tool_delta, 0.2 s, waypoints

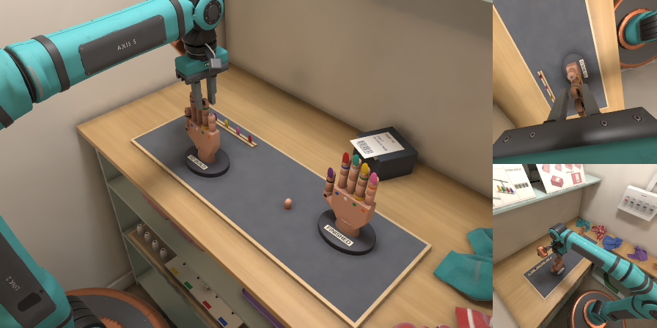R -99 545 850, 0 100 0, -78 0 -62, 26. Camera 1604, 0 66 75, 100 0 0

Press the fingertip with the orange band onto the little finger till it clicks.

R501499481500500500500
